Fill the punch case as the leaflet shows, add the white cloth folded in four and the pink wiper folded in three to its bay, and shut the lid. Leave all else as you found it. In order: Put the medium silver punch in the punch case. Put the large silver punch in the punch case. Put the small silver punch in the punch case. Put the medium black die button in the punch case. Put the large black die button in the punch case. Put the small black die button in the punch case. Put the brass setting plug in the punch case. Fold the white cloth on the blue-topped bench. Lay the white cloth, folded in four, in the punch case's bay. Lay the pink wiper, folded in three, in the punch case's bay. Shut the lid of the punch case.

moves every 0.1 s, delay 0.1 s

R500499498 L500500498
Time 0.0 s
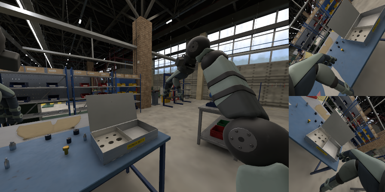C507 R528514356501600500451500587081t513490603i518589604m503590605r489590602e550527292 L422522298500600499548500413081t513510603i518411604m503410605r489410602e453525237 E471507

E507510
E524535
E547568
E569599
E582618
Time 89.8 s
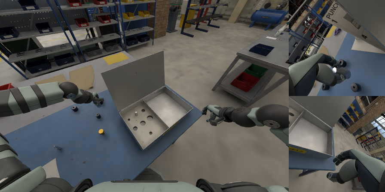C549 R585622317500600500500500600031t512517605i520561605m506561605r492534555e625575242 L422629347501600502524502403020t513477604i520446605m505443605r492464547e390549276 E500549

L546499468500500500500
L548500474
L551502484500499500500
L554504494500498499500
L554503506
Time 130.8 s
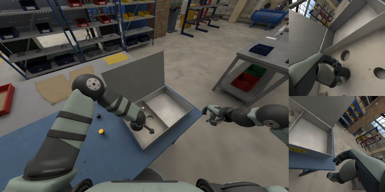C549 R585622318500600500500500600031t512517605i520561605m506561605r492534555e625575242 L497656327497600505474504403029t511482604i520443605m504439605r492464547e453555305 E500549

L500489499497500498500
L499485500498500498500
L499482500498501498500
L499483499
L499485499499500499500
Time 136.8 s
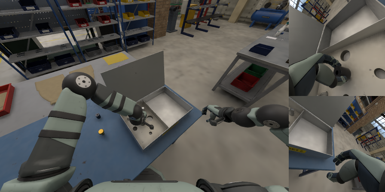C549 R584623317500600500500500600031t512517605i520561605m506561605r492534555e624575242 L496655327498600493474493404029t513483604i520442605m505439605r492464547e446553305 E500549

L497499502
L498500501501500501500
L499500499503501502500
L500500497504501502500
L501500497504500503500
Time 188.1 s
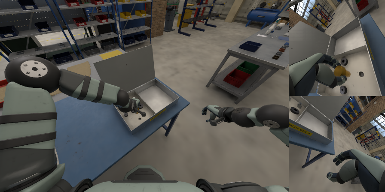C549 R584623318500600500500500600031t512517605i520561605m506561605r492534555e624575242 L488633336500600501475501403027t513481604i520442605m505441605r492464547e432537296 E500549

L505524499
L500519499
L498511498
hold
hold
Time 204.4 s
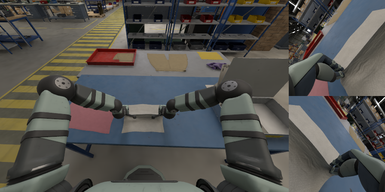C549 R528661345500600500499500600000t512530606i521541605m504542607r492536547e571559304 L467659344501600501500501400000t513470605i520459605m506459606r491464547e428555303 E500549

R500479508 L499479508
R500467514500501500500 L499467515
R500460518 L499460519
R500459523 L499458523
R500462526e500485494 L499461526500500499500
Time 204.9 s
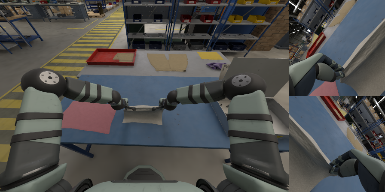C549 R528646352499600500499500600000t512530606i521541605m504542607r492536547e571551301 L466644351501600501500501400000t513470605i520459605m506459606r492464546e427547300 E500549

R500466529e498491497 L499466529
R501468531 L499469532
R500473529 L500473530
R500479524 L500478524
R500493509 L499492508
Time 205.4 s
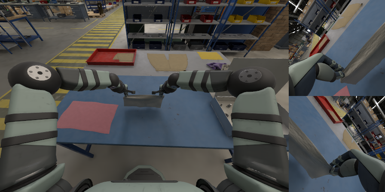C549 R528630368499600500499500600000t512530606i521541605m504542607r492536547e570545299 L466628367501600500500500400000t513470605i520459605m506459606r492464546e429541297 E500549

R500510489 L499510489e496508503
R501521476 L500522476
R501523471 L500523471
R501521470 L500521470
R500520469 L500520469
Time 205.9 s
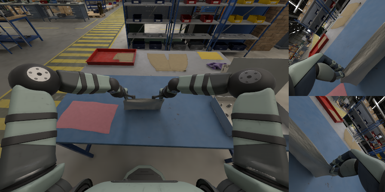C549 R528637360499600500499500600000t512530606i521541605m504542607r492536547e571546299 L466635359501600501500501400000t513470605i520459605m506459606r492464546e427542297 E500549

R500519469 L500519469
R500520470 L500520470
R500521471 L500521471
R500522471e502514505 L500522471
R500521471 L500521471
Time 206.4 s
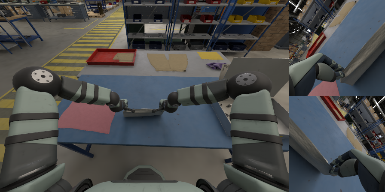C549 R528648345500600500499500600000t512530606i521541605m504542607r492536547e572549300 L466646344501600501500501400000t513470605i520459605m506459606r492464546e426545299 E500549

R501521471 L501521471
R500521472 L500521471500501501500
R500520473 L500520472e504517507
R500518474 L500519474
R500518474 L500518474
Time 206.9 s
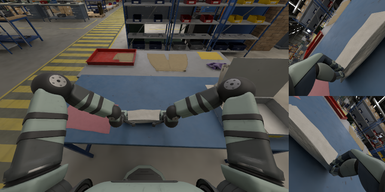C549 R528660330500600500499500600000t512530606i521541605m504542607r492536547e571557303 L466657329501600501499501400000t513470605i520459605m506459606r492464546e428552302 E500549

R500516476 L500516476
R500514479 L500514479
R500509486 L501509486
L500504493
R500500498 L500500498501500500500
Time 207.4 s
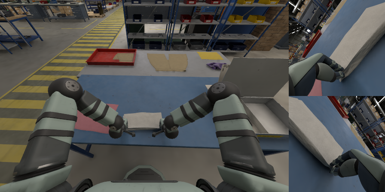C549 R528667320500600500499500600000t512530606i521541605m504542607r492536547e566563306 L466664320501600500500500400000t513470605i520459605m506459606r492464546e432559305 E500549

hold
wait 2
Rt502514495i498496498m501495496r500500501 Lt501487496i499503499m499504497r500500501
Rt501499498i500508501m502509499r500499504 Lt500501499i501490502m500491500r500501504
Rt501485499i500522501m501521499r500500506 Lt500515499i501478501m500479499
Rt501480499i500523500m500522499r500498507 Lt500520499i501476500m499478499r500503506
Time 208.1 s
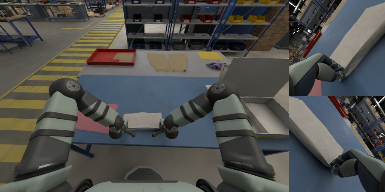C549 R528667320500600500499500600000t512531605i521543605m505543606r492536548e566564306 L466664320501600501500501400000t513470605i521457606m506457606r492464548e432560305 E500549

Rt500481500i500520499m499519499r500498505 Li499481499m499481499r500502506
Ri498510499 Li499489499r500501505
Rt500496500 Li499495499
Rm500501500 Lt500501500
hold
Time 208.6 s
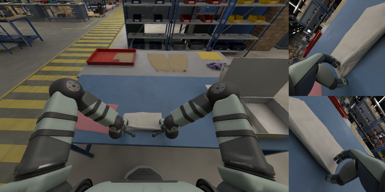C549 R528667320500600500499500600045t513510605i520568605m505568605r492533555e566563306 L466664320501600501500501400044t513489604i520432606m505432605r492467555e432560305 E500549

hold
R500499497 L500499496
R500499493 L500498493
R500498490 L501498491
R500497490 L501497490
R499495492 L501495491
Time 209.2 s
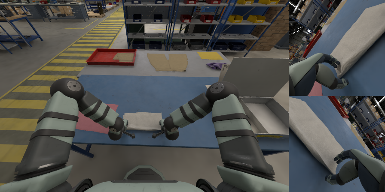C549 R528666318500600500500500600045t513510605i520568605m505568605r492533555e565564306 L466664318501600501500501400045t513490604i520432605m505432605r492467556e434560305 E500549

R499492494 L500492494
R499484498e505489497 L501483499
R499474505500499500500 L502473505500501500500
R496475509500494500500 L505475506499505500500
R491486510500488500500 L508486503499512500500
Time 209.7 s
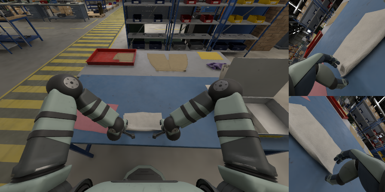C549 R528660317499600500499500600045t513510605i520568605m505568605r492533555e566558305 L467657317501600501499501400045t513490604i520432605m505432605r492467556e434553303 E500549

R488495511500483500500 L511496502500517500500e471503494
R487499512500481500500 L512500502500519500500e471509495
R487500512500481500500 L512502501499519500500
R487501511500481500500 L512501500500519500500
R487501510501481500500 L512501500500519500500
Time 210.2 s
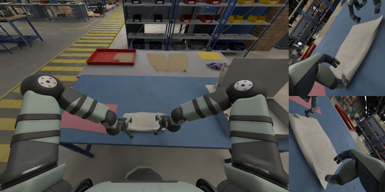C549 R522656324500600499470500595045t513510605i520568605m505568605r492533555e578557301 L472654318501600500471500404045t513490604i520432605m505432605r492467556e421552300 E500549

R487500510501482500500 L513501500500519500500
R487500510500481500500 L513501500500519500500
R487500511500481500500 L513501501500518500500
R487500511501481500500 L513501501500518500500e493507499
R487500511501481500500 L513501501500519500500e496507500
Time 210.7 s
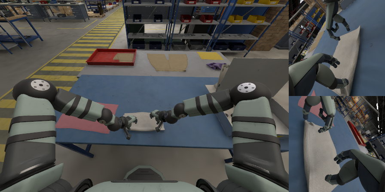C549 R515657330500600500439500580045t513510605i520568605m505568605r492533555e581559300 L479655319501600500440501420045t513490604i520432605m505432605r492467556e416555299 E500549

R487501511500482500500 L513501500500519499500
R487501511500482500500 L513500500500519499500
R488501510500482500500 L513501500500518500500
R488500510500482500500 L513501500500518500500
R488500511500482500500 L513500500500518500500
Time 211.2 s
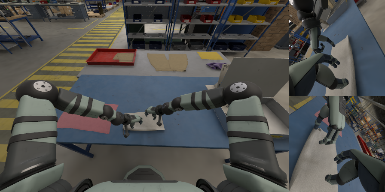C549 R508657337500600500416500554045t513510605i520568605m505568605r492533555e577560302 L487655320501600500416501445045t513490604i520432605m505432605r492467556e416557299 E500549

R487501511500481500500 L513500501500519500500
R487501511500481500500 L513501501500519500500
R487500511500482500500 L513501500500518500500
R487500511500483500500 L513500500500517500500
R488500510501483500500 L513500500500517500500
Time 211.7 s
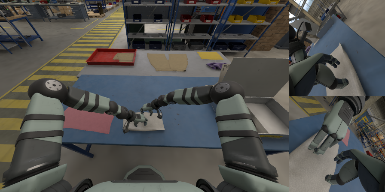C549 R501658343500600500403500522045t513510605i520568605m505568605r492533555e567562305 L493656320501600500403501477045t513490604i520432605m505432605r492467556e422557302 E500549

R490500508501485500500 L511500500500515500500
R493500505500489500500 L508500500500511500500
R496500502500494500500 L504500499500506500500
L502499499
hold
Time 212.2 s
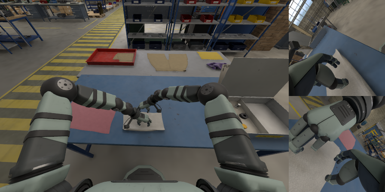C549 R496658347500600500400500499045t513510605i520568605m505568605r492533555e559566307 L498656321500600500400500500045t513490604i520432605m505432605r492467556e429558303 E500549

L500499499
hold
hold
hold
R499511502 L499511498
R498521504 L498521497500500499500
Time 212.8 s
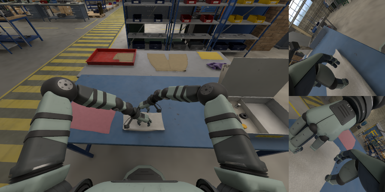C549 R496658347499600501400499499045t513510605i520568605m505568605r492533555e559566307 L498656321501600500400501500045t513490604i520432605m505432605r492467556e429558304 E500549

R498523503499500500500 L498522497e499521504
R499517502 L498517498e500517503
R500513500 L499514499e503515503
R500511498 L501511498e503511502
R500506498 L501506498
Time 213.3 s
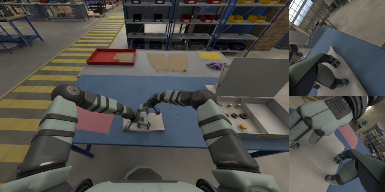C549 R495669349500600500400500499045t513510605i520568605m505568605r492533555e555575308 L498667320502600500400502500045t513490604i520432605m505432605r492467556e429566305 E500549

hold
Rt500501500
Lm501500501
hold
Lt501498500
R501502499t500502500i501501501
R501496499 L499496499
R501485499 L499486499m500499501
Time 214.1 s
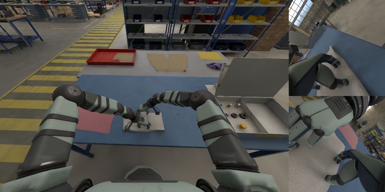C549 R495669349499600500400499499045t513510605i520568605m505568605r492533555e555576309 L498667321502600501400502500045t513490604i520432605m506432605r492467556e429567306 E500549

R499477499500499500500 L500477499500498500500
R498474497501497499500t500499500 L501475498500496501500t500501500
R497481496501495499500t500499500i499500499 L502481497500495501500m500500499
R497490497500494500500 L502489498500494501500
R498497499500496500500
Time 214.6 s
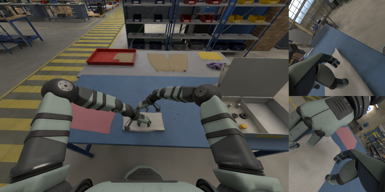C549 R494659349500600501400500494045t513511605i520568605m505568605r492533555e555568308 L498657320501600500400501495045t513489604i520432605m506432605r492467556e428559304 E500549

R499499500500498500500 L500499500500498500500
hold
hold
hold
hold
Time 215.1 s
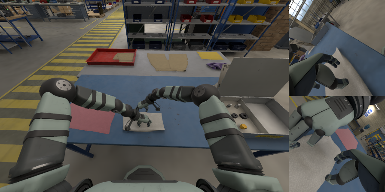C549 R494659348500600500400500491045t513511605i520569605m505568605r492533555e554568308 L498657320500600500400500491045t513490604i520432605m506432605r492467556e427558303 E500549

hold
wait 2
R500510499 L501511498
R500519499 L502520497
R500520499 L501521498
R500515500 L501516499
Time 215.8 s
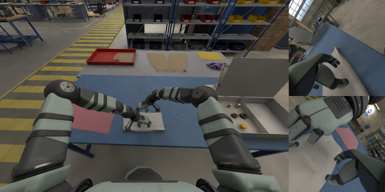C549 R494663349500600500400500491045t513511605i520569605m505568605r492533555e553572308 L498661320500600500400500492045t513490604i520432605m506432605r492467556e428562305 E500549

R500512499 L501512499
R500510498 L500510498
R500506499 L500506498
L499503498500500500500
hold
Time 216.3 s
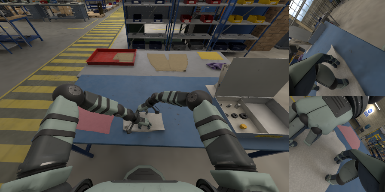C549 R493669349500600501400500491045t513510605i520568605m505568605r492533555e552577309 L499667320501600500400501491045t513490604i520432605m506432605r492467556e430567306 E500549

Ri500500501 Lt500499500
L499503499m500499501
Rm500501501
Rt500502500i500498500m500499501 Lt500498500i500502500m500501500
Rt500505500i500495500m500495500 Lt500495500i500505500m500505500
hold
Rt500505500i500495500m500495500 Lt500495500i500505500
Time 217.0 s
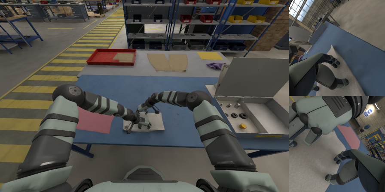C549 R493669350499600501400499491043t513512605i520567605m505567606r492533555e552577309 L499667321502600500400502491043t513489604i520433605m505433605r492467556e430567306 E500549

Rt500504500i500495500m500495500 Lt500495500i500505500m500504500
Rt500504500i500495500m500495500 Lm500504500
Rt500504500i500495500m500495500 Lt500496500i500504500m500504500
Rt500505500i500495500m500495500 Lt500496500i500504500m500504500
Ri500495500m500495500 Lt500496500i500504500m500504500
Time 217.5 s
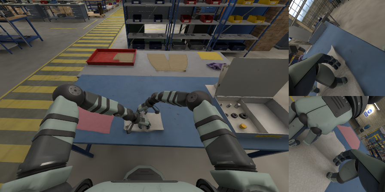C549 R493669350499600501400499491030t513517605i520561605m505559605r492533555e552577309 L499667320501600500400501491032t512485604i520439605m505440605r492467556e430567306 E500549

Rt499505500i500495500m500495500 Lt500496500i500504500m500504500
Rt499505500i500495500m500495500 Lt500495500i500504500m500504500
Rt499505500i500495500m500495500 Li500504500m500504500
Rt500505500i500495500m500495500 Lt500495500i500504500m500504500
Rt500505500i500495500m500495500 Lt501495500i500504500m500504500
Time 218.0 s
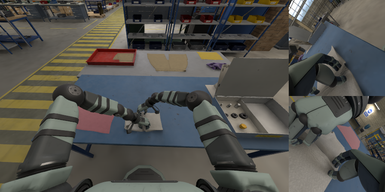C549 R493669350500600501400500491016t513524605i520554605m505552605r492533555e552577309 L499667321501600500400501491022t512480604i520445605m505446605r492467556e430567306 E500549

Rt500506500i500495500m500495500 Lt501495500i500504500m500504500
Rt499506500i500495500m500494500 Lt501495500i500504500m500504500
Rt499506500i500495500m500494500 Lt500495500i500504500m500504500
Rt499507499i500494500m500494499 Lt500494500i500504501m500504501
Rt499503499i500494500 Lt500494499i500504500m500505500
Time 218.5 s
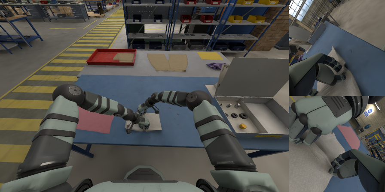C549 R493669350500600501400500491006t513528606i520548606m505545606r492533555e552577309 L499667321501600500400501491013t512477605i520451605m505451605r492467556e430567306 E500549

Ri500493499m500498499 Lt501498500i500505500m500505500
Rt499507498i499496499m499496498 Li500507499m500506499
Rt500513497i499496498m499494497 Lm500506499
Rt500517495i498494497m499493496r500500498 Lt501498499i499507498m500506499
Rt500517494i498493497m499492496 Lm500506499
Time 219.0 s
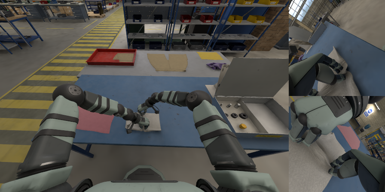C549 R493669350500600501400500491002t514529606i520543606m505544606r492533555e551577309 L499666321501600500400501491008t512477605i521456606m506456606r492467556e430567306 E500549

Rr500500497 Lt501491498i499503499m499502499
Rt500515495 Lt501486497i498504498m499503497r500500498
R501501499r500500498 L498503498t502482496i498505498m499504497
R501493499r500500498e504499501 L498494499r500500497
R501483499500499500500r500500498 L499484499
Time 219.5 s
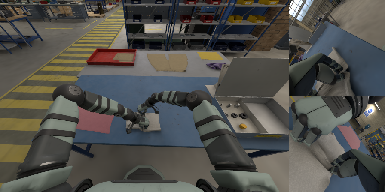C549 R493669350500600501400500491000t514531605i520544606m504542605r492533552e552577309 L499667321501600500400501491002t511473604i520459605m505458605r492466554e430567306 E500549

R501478498r500500498 L500479498i498505498m499506497r500500498e495487497
R500479497r500501498 L500480497r500500498e495488497
R500487498r500501498 L500487498m499507497r500500498e498493498
Lr500500498e502499500
Rr500501499 Li499506498r500500498
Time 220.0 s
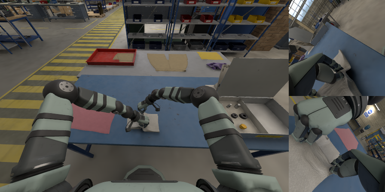C549 R493661349500600501401500490000t514532605i520544606m504541605r492534549e554570308 L499658320501600500400501492000t511471604i520459605m505457605r492466551e428560304 E500549

Rr500501499 L501500500r500500498
R500500498 Lt503488496r500499498
Rr500501499 Lt502487496
Li498505498m499507497r500499499
Lr500499499
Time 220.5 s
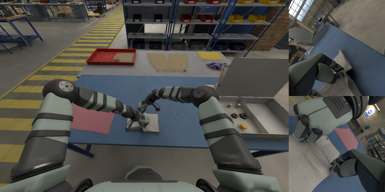C549 R493661349500600500401500490000t514532605i520544606m504541605r492536547e554570308 L499659320501600500400501492000t511471604i520460605m505458606r492466548e428560304 E500549

R500497499 L500497499
R500486499 L500486499r500499499
R501472498 L500472498
R501461496 L501461497
R500456494500501500500 L501455495501501501500e491470487
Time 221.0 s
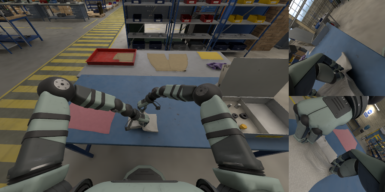C549 R494655349500600500400500490000t514532605i520544606m504541605r492536547e556566307 L499653319501600500400501492000t511472605i520460605m504459606r492464547e427555302 E500549

R501452492499502500500 L500452492501502501500
R502450489499503500500 L499450489500503500500i498505498
R502448487500504500500 L498448487499504500500
R502448485500504500500 L498447485499504500500
R502450484500503500500 L498449484500503500500
